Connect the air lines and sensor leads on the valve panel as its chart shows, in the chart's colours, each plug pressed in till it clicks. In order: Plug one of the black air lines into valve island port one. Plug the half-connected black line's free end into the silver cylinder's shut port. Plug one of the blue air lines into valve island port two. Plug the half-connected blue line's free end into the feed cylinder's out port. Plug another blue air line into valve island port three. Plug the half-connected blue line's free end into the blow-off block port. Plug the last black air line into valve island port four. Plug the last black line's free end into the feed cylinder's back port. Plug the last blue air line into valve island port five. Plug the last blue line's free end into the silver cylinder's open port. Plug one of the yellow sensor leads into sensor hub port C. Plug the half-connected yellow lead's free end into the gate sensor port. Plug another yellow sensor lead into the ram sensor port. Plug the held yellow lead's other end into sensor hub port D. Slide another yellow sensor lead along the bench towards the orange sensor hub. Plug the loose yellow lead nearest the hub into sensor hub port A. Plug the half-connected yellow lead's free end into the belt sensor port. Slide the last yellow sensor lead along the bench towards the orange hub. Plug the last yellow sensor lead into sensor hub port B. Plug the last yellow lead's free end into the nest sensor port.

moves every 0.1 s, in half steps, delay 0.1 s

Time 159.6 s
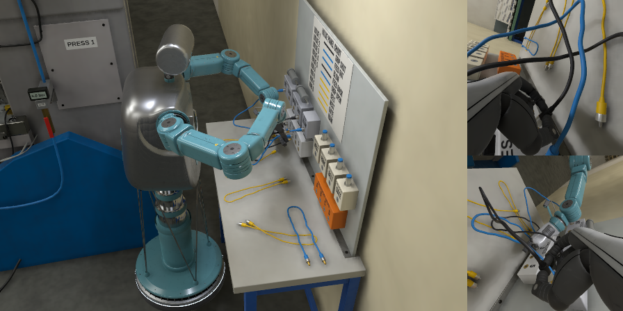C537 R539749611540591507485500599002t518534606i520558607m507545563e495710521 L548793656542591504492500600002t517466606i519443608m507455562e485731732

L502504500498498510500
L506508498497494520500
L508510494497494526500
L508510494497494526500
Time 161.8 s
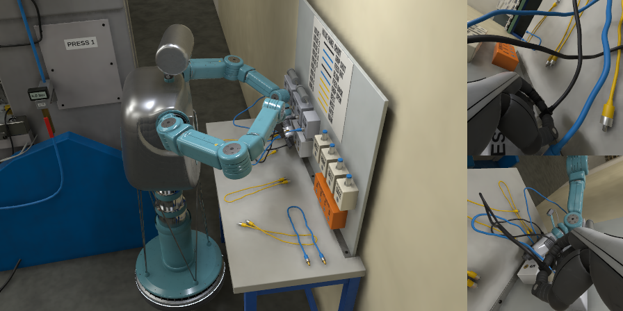C537 R539749611540591507484500599002t518534606i520557607m507545563e495710521 L552796654524597504486499599001t518465606i518443608m507455563e489734724

L506492502498510500500t501482490
L504490502498514500500
L504488504498514498500
L512490504500510498500
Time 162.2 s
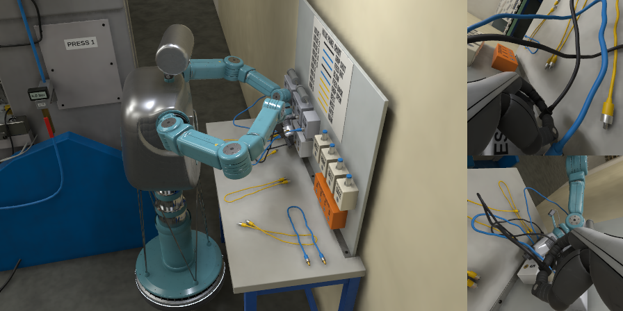C537 R539749611540591507484500599002t518534606i520557607m507545563e495710521 L552795655524597502492500600001t518465606i519443608m507455563e489735723

L520492507
L526496509
L534494511
Rt502507497i500493496 L535494515e511492482
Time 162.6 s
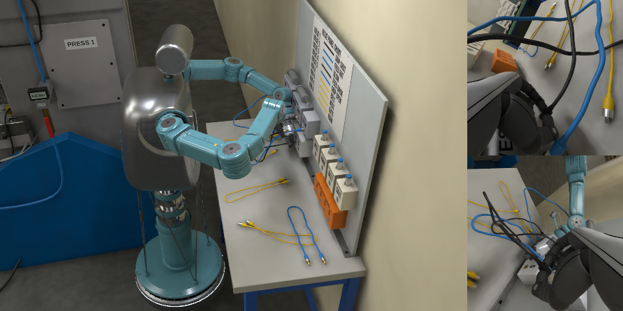C537 R538749611540591507485500599002t518534606i520557607m507545563e495710521 L553795655525597501497500600001t519465606i519443608m507455563e489736722

L531494517
L520494511
L506494502
L504494500
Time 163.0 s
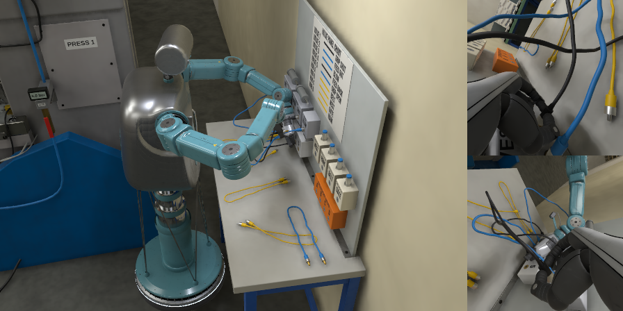C537 R538749611540591507485500599002t519534606i519557607m507545563e495711521 L554795655527596501496500600001t520465606i519443608m507455563e489735723

L504494500
Lt501481489
hold
hold
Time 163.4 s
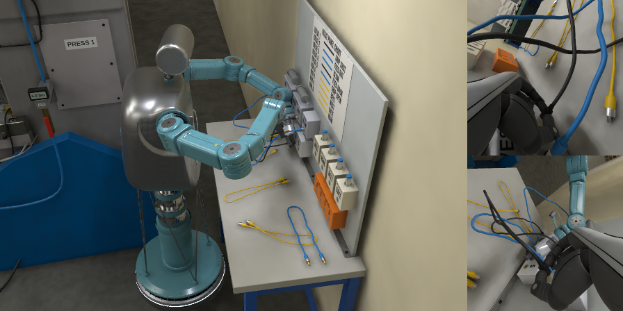C537 R539749611540591507484500599002t519534606i519557607m507545563e495711521 L554795655526596501496500600001t519465606i519443608m507455563e489735723

hold
L504498502t500490495i502510495
L500500500t499500500i500501500
L496500500t500501500i500499500
L494500500t500501500i499499500
L494502500t501502499i500499499
Lt501503501i500498499
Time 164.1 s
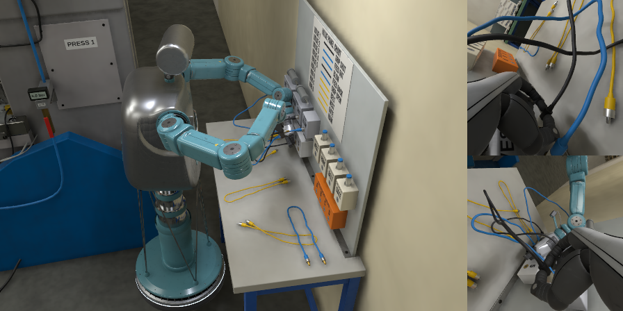C537 R539749611540591507485500599002t519534606i519557607m507545563e495710521 L553794655525597501496500600004t519466606i518441609m507455563e489735723

Rt499507497i501494497 Lt500506501i500494499m500501504
Lt498498501i500500499m500502512
L500500502t498495500i499500500
Lt499496500i499500500
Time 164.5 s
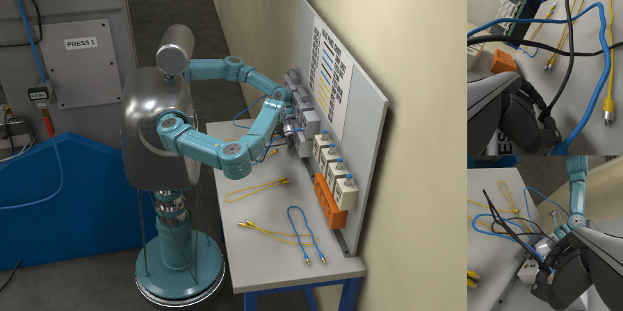C537 R539749611540591507485500599002t518534606i519557607m507545563e495711521 L553795654524597501497500600007t519469607i518437608m507456568e489735723

Lt500497499i500499500
Lt501499498i501504498m499500500
Lt501492495i502511495m500500497
Lt502486492i503516492
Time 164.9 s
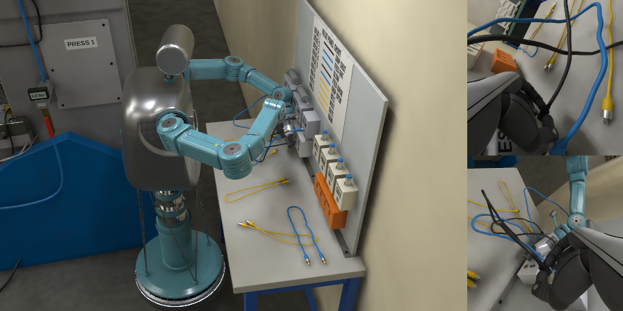C537 R539749611540591507484500599002t518534606i519557607m507545563e495711521 L553795655524597501497500600003t518465606i518438607m506457574e489735723

Lt502485491i503515492m500500497
Lt502484491m500500497
Li503514492m500500497
Lm500500497
